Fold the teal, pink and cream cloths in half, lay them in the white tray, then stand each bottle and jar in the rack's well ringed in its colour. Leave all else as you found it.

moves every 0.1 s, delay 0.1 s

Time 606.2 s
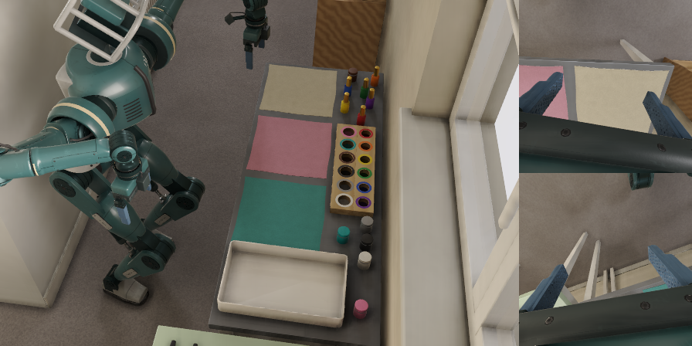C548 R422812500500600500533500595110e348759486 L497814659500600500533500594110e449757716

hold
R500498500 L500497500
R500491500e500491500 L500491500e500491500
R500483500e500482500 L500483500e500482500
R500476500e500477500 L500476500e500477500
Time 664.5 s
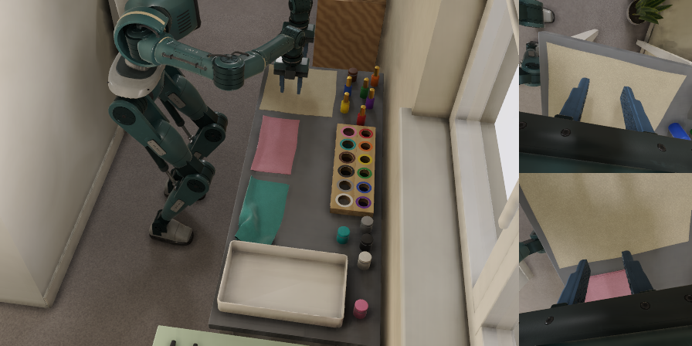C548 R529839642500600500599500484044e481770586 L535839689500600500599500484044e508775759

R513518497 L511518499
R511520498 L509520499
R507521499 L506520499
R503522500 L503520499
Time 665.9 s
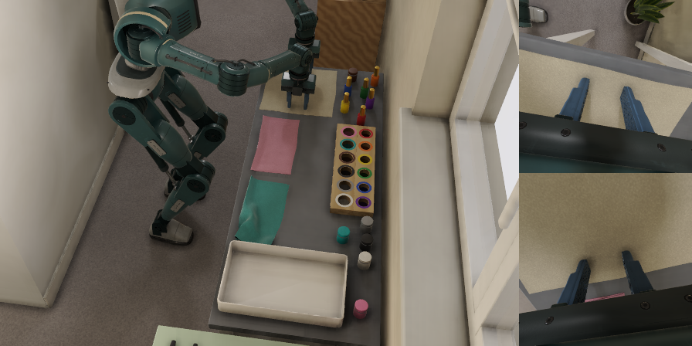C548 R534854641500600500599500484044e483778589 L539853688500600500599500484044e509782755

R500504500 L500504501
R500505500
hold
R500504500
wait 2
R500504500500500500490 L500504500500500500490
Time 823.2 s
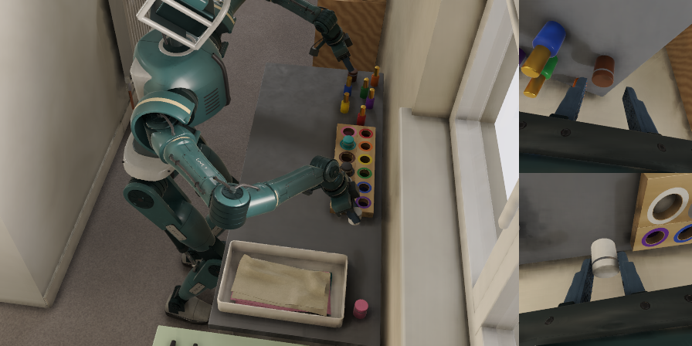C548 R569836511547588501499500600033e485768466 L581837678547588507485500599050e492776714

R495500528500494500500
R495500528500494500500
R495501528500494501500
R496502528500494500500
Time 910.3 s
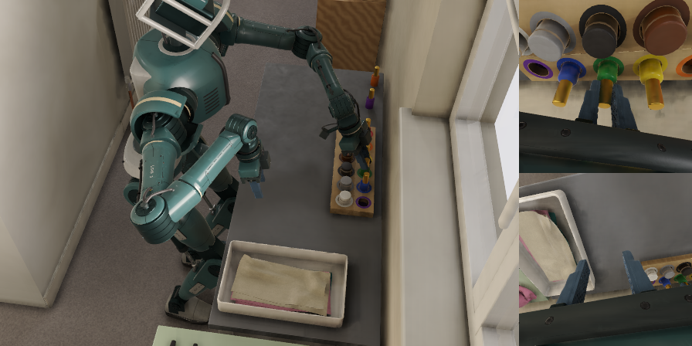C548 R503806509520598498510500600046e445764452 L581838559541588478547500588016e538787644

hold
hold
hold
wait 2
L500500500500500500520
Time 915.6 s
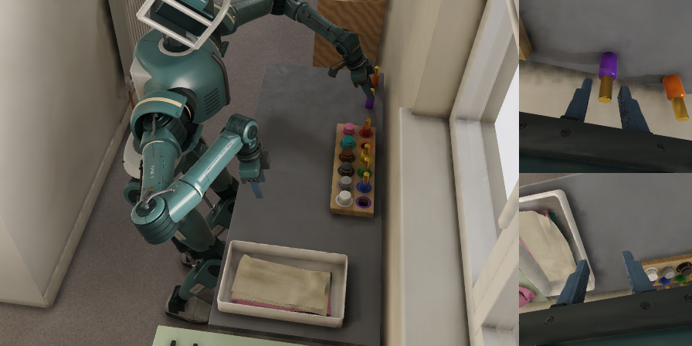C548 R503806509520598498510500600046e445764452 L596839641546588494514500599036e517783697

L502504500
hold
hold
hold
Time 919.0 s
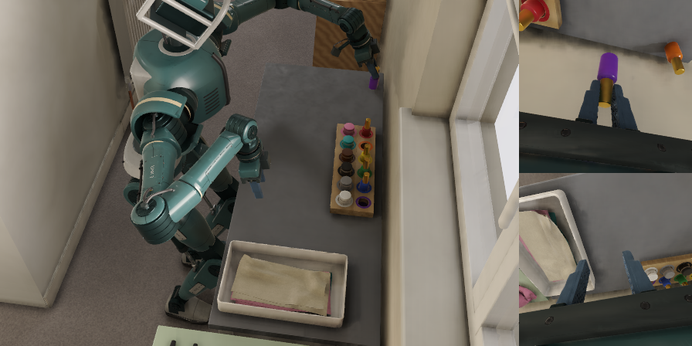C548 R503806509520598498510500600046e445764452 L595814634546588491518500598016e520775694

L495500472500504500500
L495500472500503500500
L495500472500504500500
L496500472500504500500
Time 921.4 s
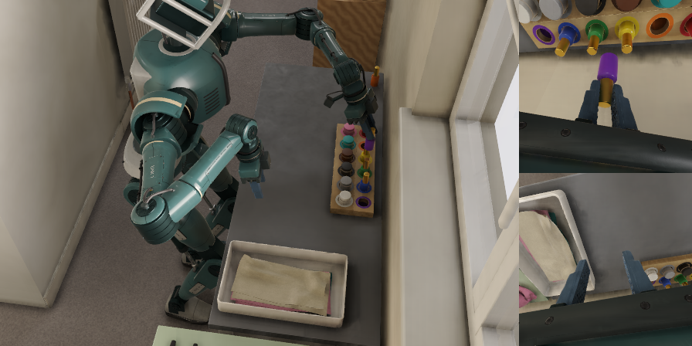C548 R503806509520598498510500600046e445764452 L583814564541588477548500588016e540775647

L495500473500504500500
L495500473500503499500
L495500472500503499500
L495500472500504500500
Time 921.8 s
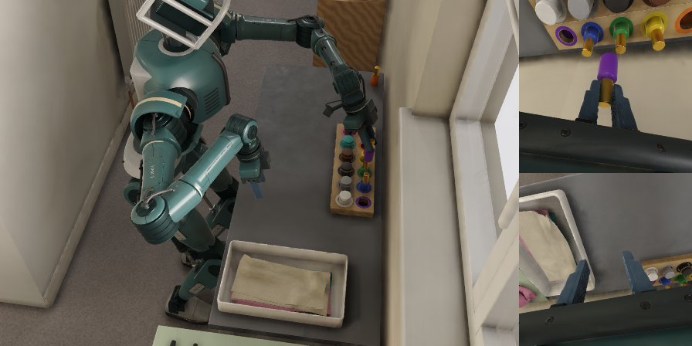C548 R503806509520598498510500600046e445764452 L581814552540588475553500585016e540775637

L495500473500504500500
L495499473500504500500
L495500473500504500500e496495476
L495501473500503500500
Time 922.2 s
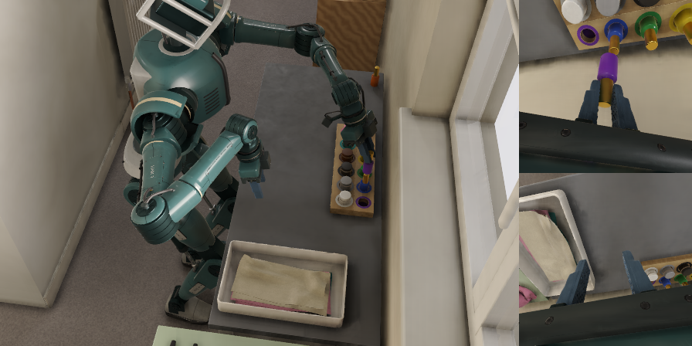C548 R503806509520598498510500600046e445764452 L579814542539588473557500582016e539775629

L496505475500503499500
L496511479499503499500
L498519488499502500500
L499525496
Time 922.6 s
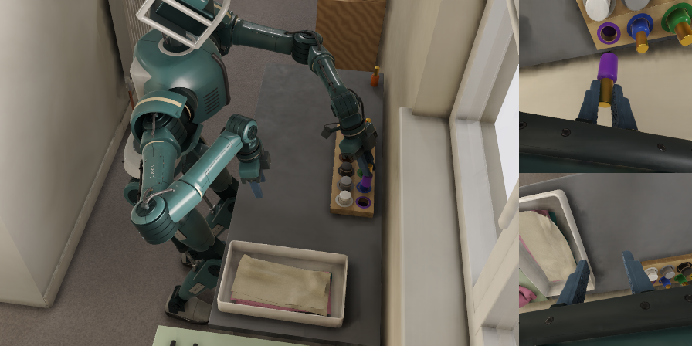C548 R503806509520598498510500600046e445764452 L577817531537588471561500579016e536776619

L500527499
L500526500
L500521500
L500516501
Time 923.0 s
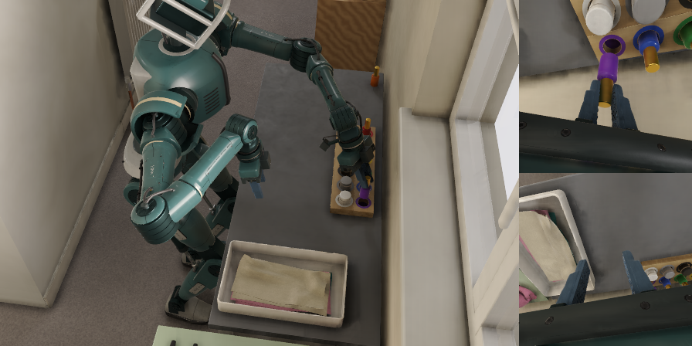C548 R503806509520598498510500600046e445764452 L577828530537588471561501579016e536782619

L500508500
hold
L500500500
hold
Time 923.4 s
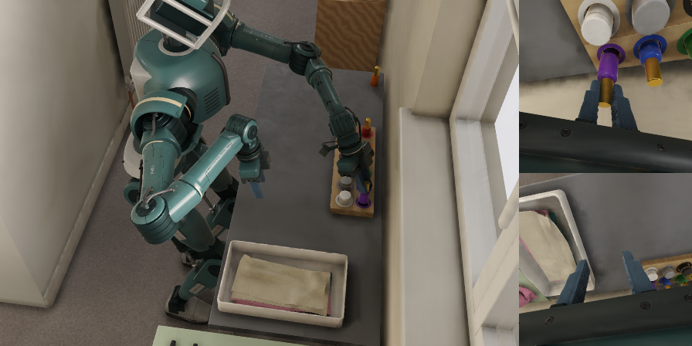C548 R503806509520598498510500600046e445764452 L577832530537588470561501579016e535783619

hold
L500501500
L501502501
L501503501
L501504501
L501505500
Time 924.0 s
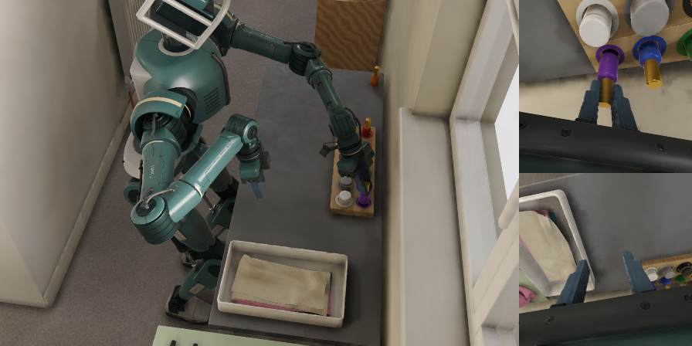C548 R503806509520598498510500600046e445764452 L577833531537588470561501579016e535783619

L500506500
L500505499
L500505500
L500505500
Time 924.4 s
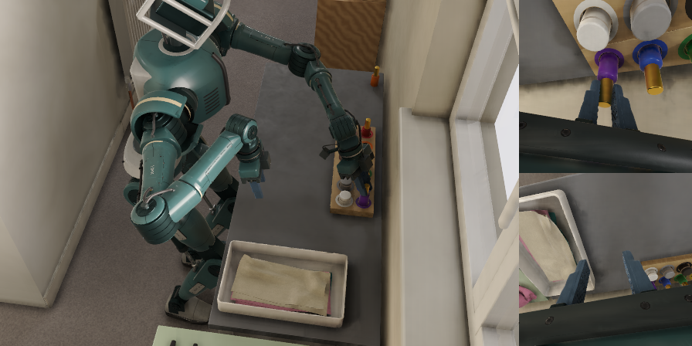C548 R503806509520598498510500600046e445764452 L577835530537588470561501579016e535785619

L500506500
L500505500
L500505500
L500505500
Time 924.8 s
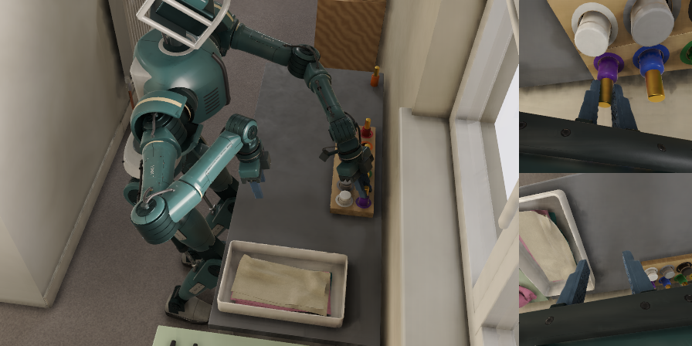C548 R503806509520598498510500600046e445764452 L577837530537588470561501579016e535786619

L500505500e500499500
L500505500
L500500500
hold
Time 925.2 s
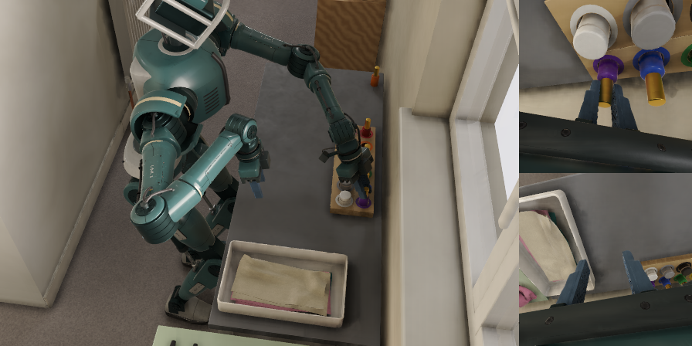C548 R503806509520598498510500600046e445764452 L577838530537588470561501579016e535786619

hold
hold
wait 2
L500500500501500500520
hold
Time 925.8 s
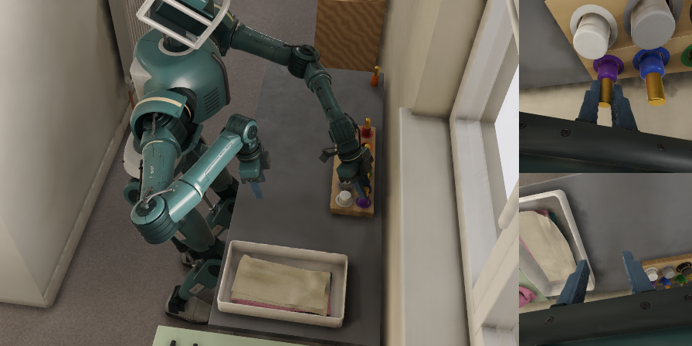C548 R503806509520598498510500600046e445764452 L577838530537588471561501579016e535786618

L500500500500500500500
hold
hold
hold
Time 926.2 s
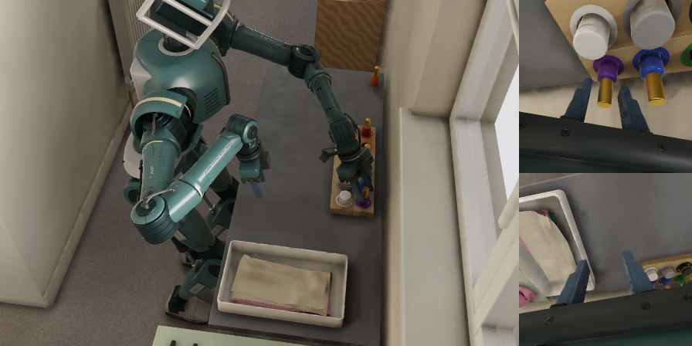C548 R503806509520598498510500600046e445764452 L577838530537588471561500579036e535786618

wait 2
L496494502
L491486504
L486477508
L484475513
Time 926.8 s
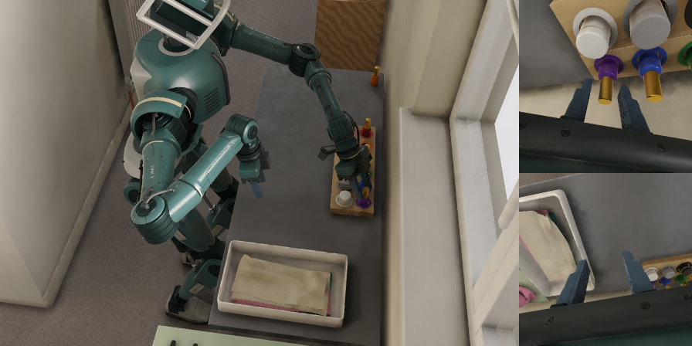C548 R503806509520598498510500600046e445764452 L575834532537588471561500579036e536783622

L490480522500498500500
L498488531500495500500
L504495536500494500500
L507499537500495501500
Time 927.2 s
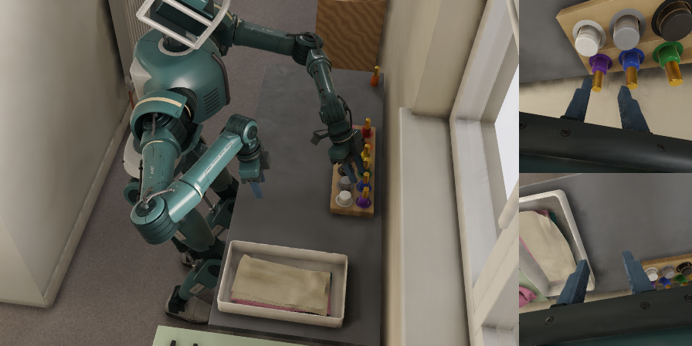C548 R503806509520598498510500600046e445764452 L571827542539588472558500582036e539782634

L508501538500495501500
L508501538500495500500
L508501538501494500500
L508500538501494500500
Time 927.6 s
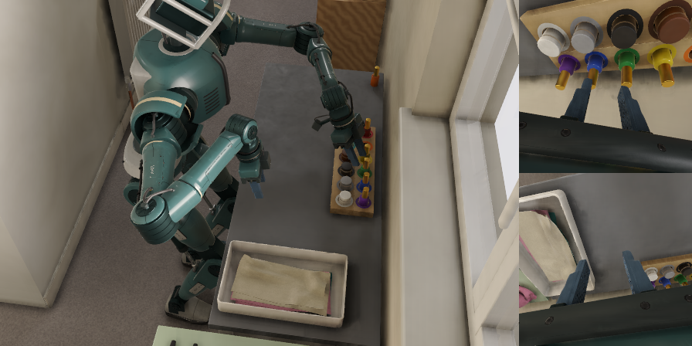C548 R503806509520598498510500600046e445764452 L574827556540588474552501585036e539782644

L507500537500495500500
L507500538500495500500
L508500538500494501500e494497531
L508500537500494501500e493496530
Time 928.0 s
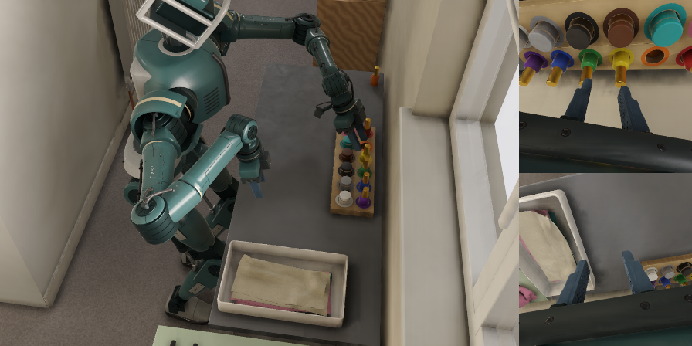C548 R503806509520598498510500600046e445764452 L578827572543588478545500589036e537783658

L508500537500495500500e492497528
L507501537501495500500
L507501538501494500500
L508500538500494500500
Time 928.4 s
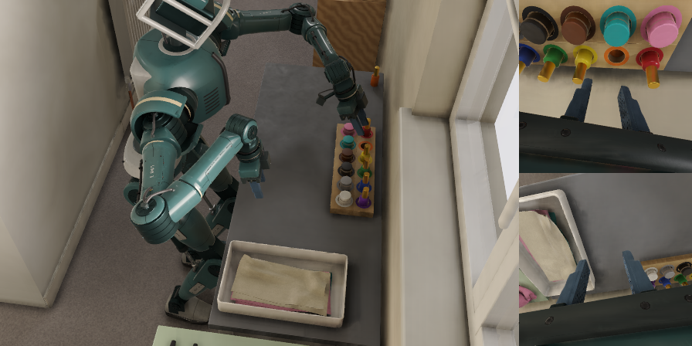C548 R503806509520598498510500600046e445764452 L581827588544588482538500592036e534782670

L508500538500495500500
L507500538500495500500
L507500538500494500500
L507500537500494500500
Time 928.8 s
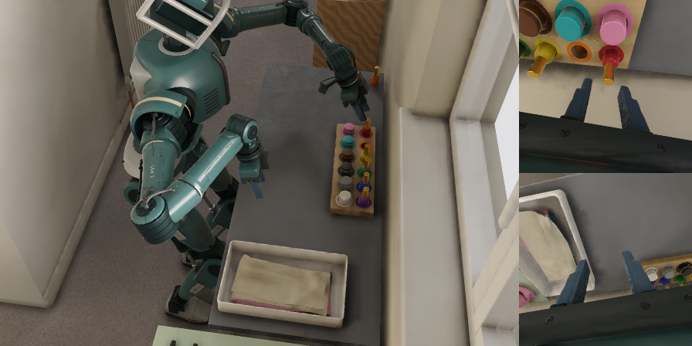C548 R503806509520598498510500600046e445764452 L584827607545588486529500596036e527782684

L508500537500495501500e486493522
L508500538500495501500
L508500539501494500500
L507500538501494500500
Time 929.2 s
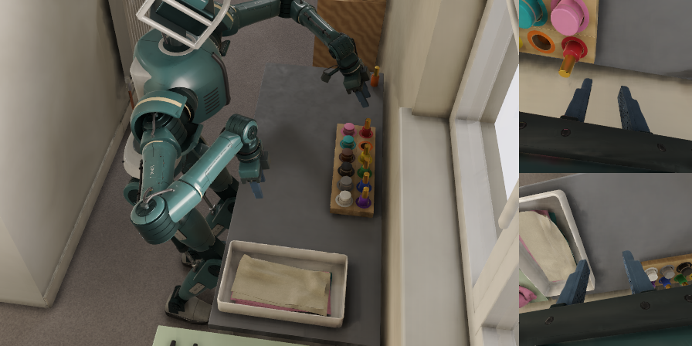C548 R503806509520598498510500600046e445764452 L588827623546588489522501598036e521780692

L507500538500495500500
L507500538500495500500
L507500538500494500500
L508500538500494500500
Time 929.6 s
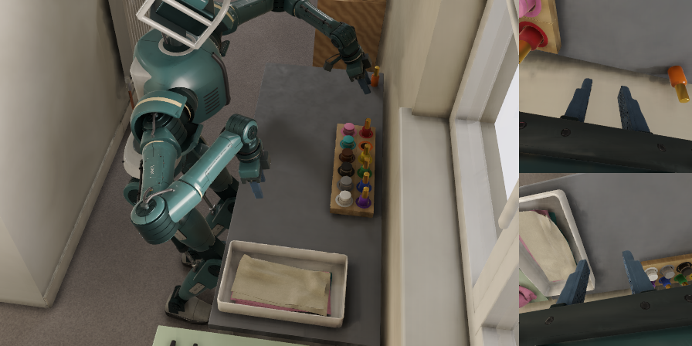C548 R503806509520598498510500600046e445764452 L591827639546588494514500599036e515779699

L508500538500495500500
L507500538500495500500
L507500538500494500500
L507501538500494500500
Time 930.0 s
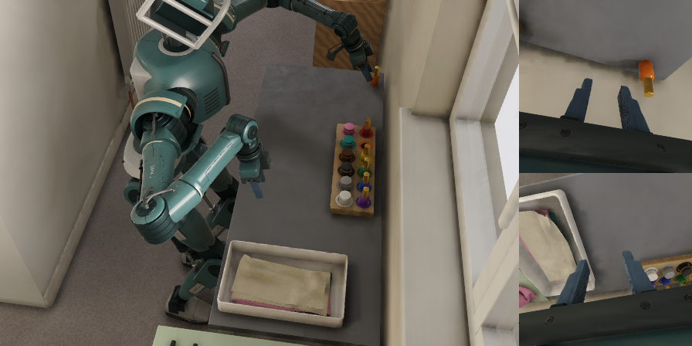C548 R503806509520598498510500600046e445764452 L594827655547588497506500600036e509779704

L507502538500494500500e490495508
L508504535500495500500
L508508523501497500500
L507513510
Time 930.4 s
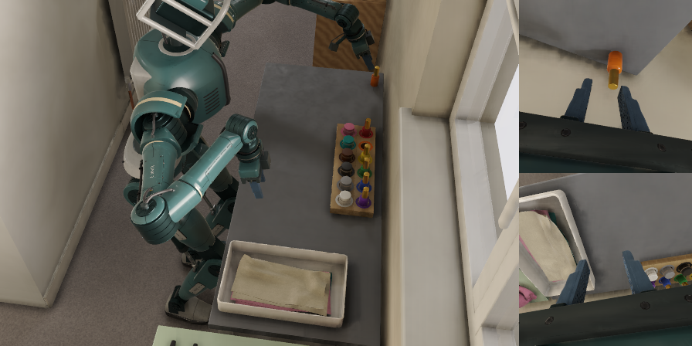C548 R503806509520598498510500600046e445764452 L597828669547588500498500600036e506777706

L504509502
hold
L500500499
hold
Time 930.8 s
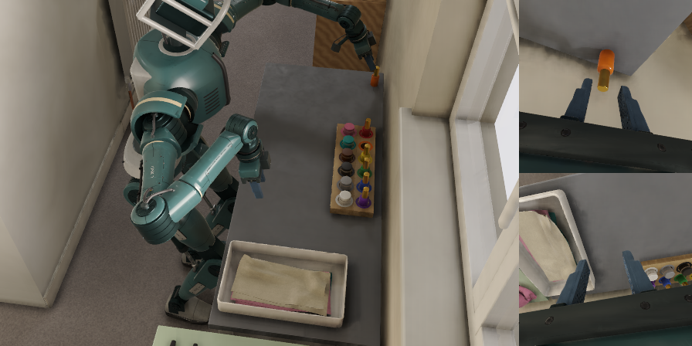C548 R503806509520598498510500600046e445764452 L599831671547588501498500600036e507778705

L500501500
L501502500
L503504500
L505507500500500499500
L506510500
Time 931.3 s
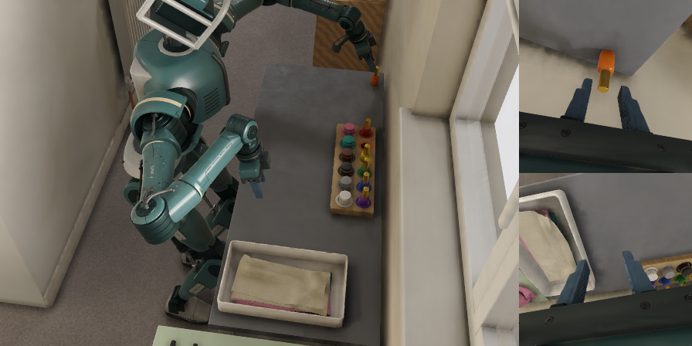C548 R503806509520598498510500600046e445764452 L600832671547588501498500600036e507779705

L507510500
L507510499
L506510500
L506510500
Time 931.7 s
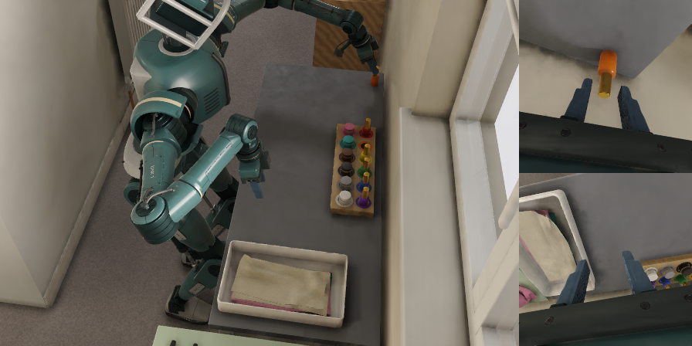C548 R503806509520598498510500600046e445764452 L603837671547588501498500600036e510781703

L505508500
L503506500
hold
L501501500
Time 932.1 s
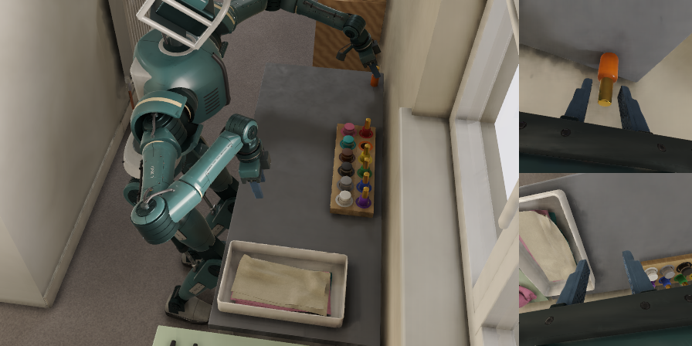C548 R503806509520598498510500600046e445764452 L605840671547588501498500600036e511782702

hold
hold
L499500500500500500464
hold
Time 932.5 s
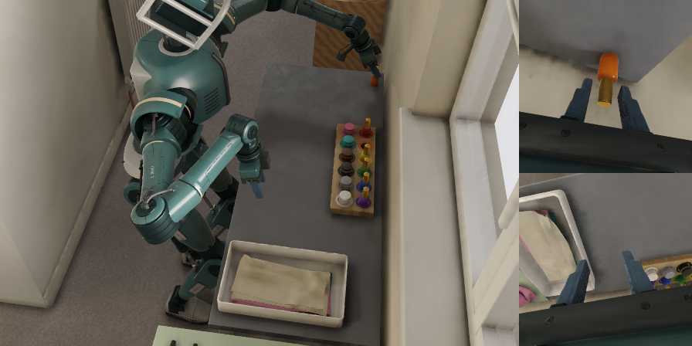C548 R503806509520598498510500600046e445764452 L605840671547588501498500600036e511782702

hold
hold
hold
hold
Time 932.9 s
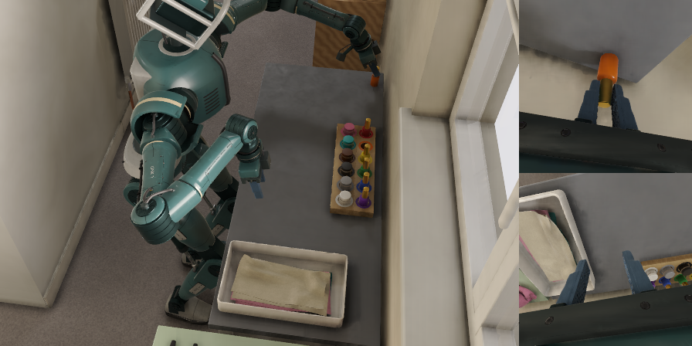C548 R503806509520598498510500600046e445764452 L604840671547588501498500600016e511782702

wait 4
L501499500
L501498500
L500497500
L500496500
L500495500
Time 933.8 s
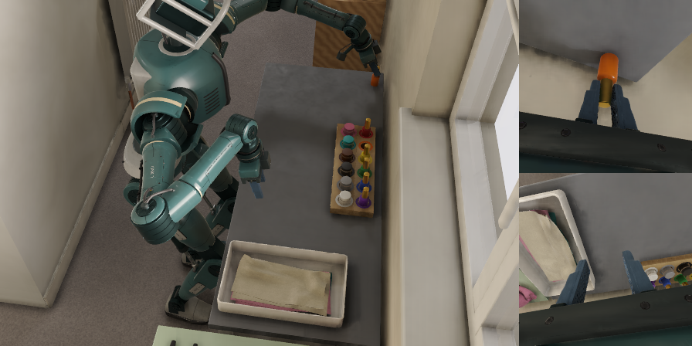C548 R503806509520598498510500600046e445764452 L605839671547588501498500600016e511782702

L500494500
L500493500
L500491500
L500488500
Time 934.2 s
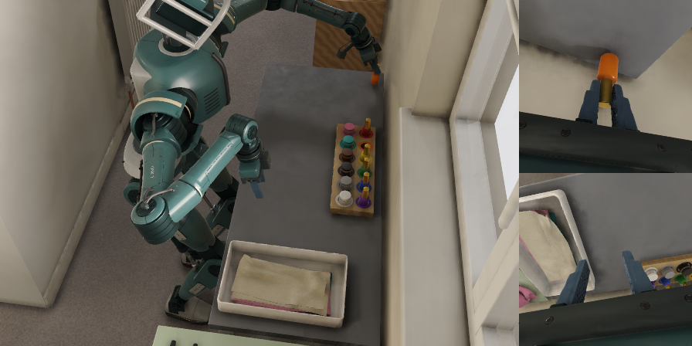C548 R503806509520598498510500600046e445764452 L605837671547588501498500600016e511781702

L500485500
L500480500
L500475500
L500472499499500500500
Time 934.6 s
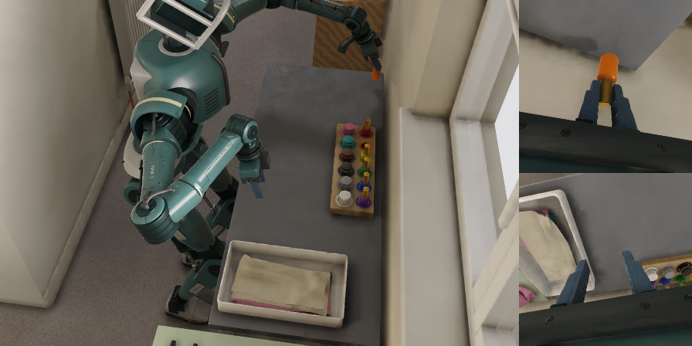C548 R503806509520598498510500600046e445764452 L605829671548588502498500600016e511779703

L500473499
L499473497e503490499
L498475494500500501500e503491498
L497483485500502501500e504494497
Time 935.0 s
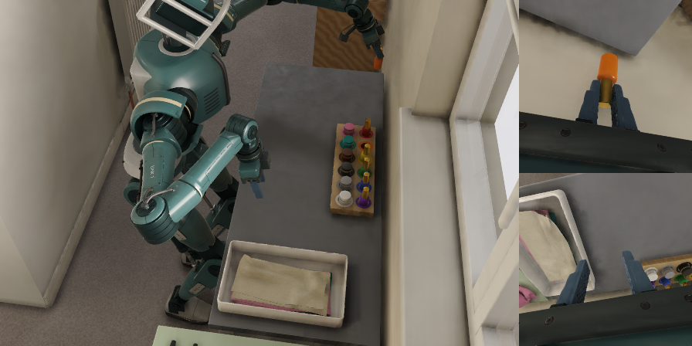C548 R503806509520598498510500600046e445764452 L604818670547588501498500600016e511775702

L496491477500504500500e505498496
L495497473500504500500e505498496
L494499473500504500500e506499495
L494500472500504500500
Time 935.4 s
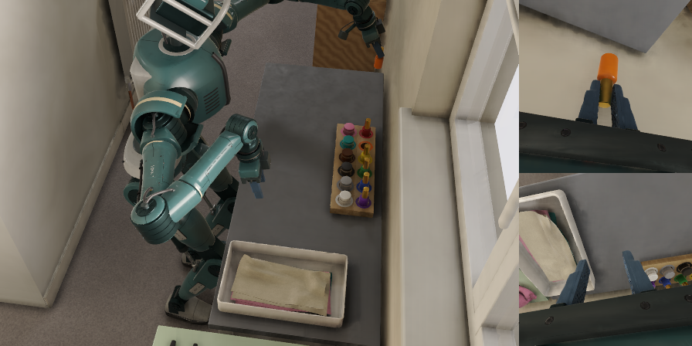C548 R503806509520598498510500600046e445764452 L602814661547588499502500600016e513774701

L494500472500504500500
L494500472500504500500
L493500472500504500500
L494500472500504500500
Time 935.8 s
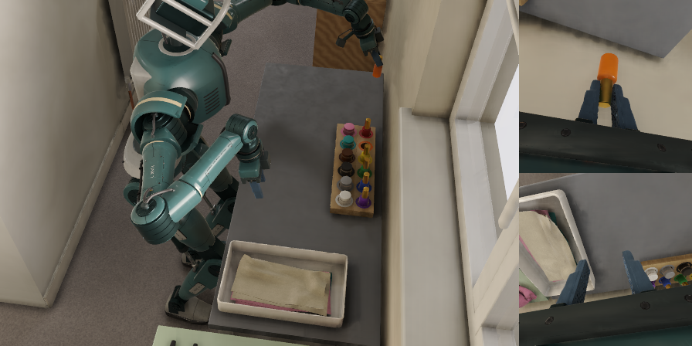C548 R503806509520598498510500600046e445764452 L600814649547588496508500600016e516775698

L494500472500504500500
L494500472500504500500
L494500472500504500500
L494500472500504500500
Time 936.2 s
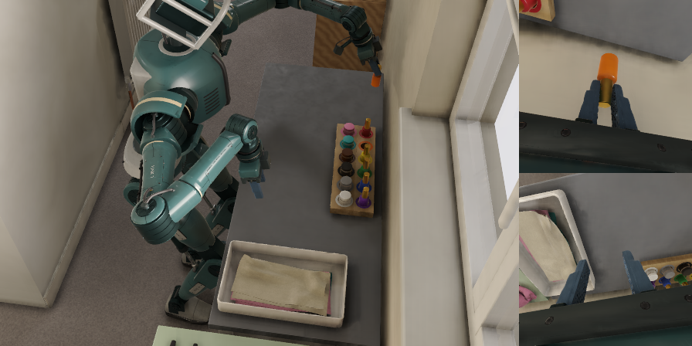C548 R503806509520598498510500600046e445764452 L597814637547588493514500599016e520776694

L494500472499504500500
L494500472500504500500e509498489
L493500472500504500500e510498487
L493500472500504500500e509499488
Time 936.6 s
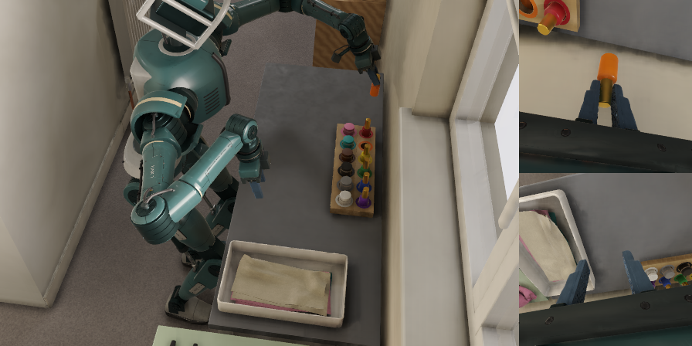C548 R503806509520598498510500600046e445764452 L594814625546588491520500598016e524775689

L494500473500504500500e510500486
L494500472500505500500e509500487
L494499472500505500500
L493500472500504500500
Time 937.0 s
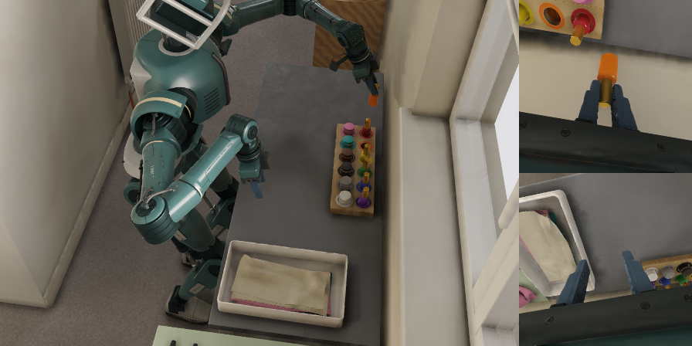C548 R503806509520598498510500600046e445764452 L591814613545588488526500596016e528775683

L494500472500504500500
L494500472500504500500
L494500472500504500500
L493500472500504500500
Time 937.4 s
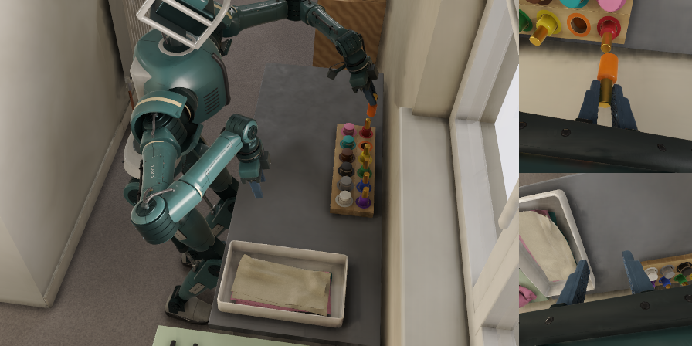C548 R503806509520598498510500600046e445764452 L589814601545588485532500595016e532776676

L493501473500504500500
L494505475499503500500e506501485
L496511479499503500500e505503486
L498519487e502507493
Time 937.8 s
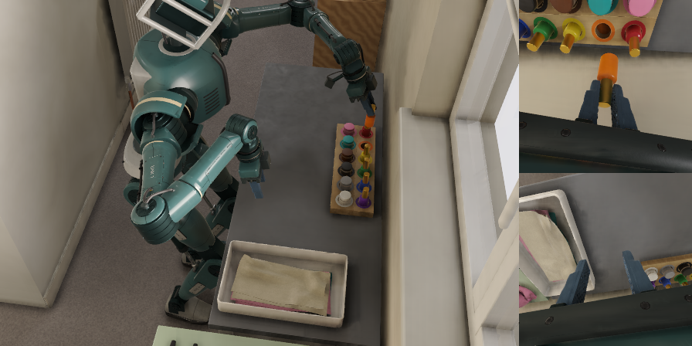C548 R503806509520598498510500600046e445764452 L586815591544588483536500593016e535776670

L499525495500501500500
L499528500
L500527500
L500522501
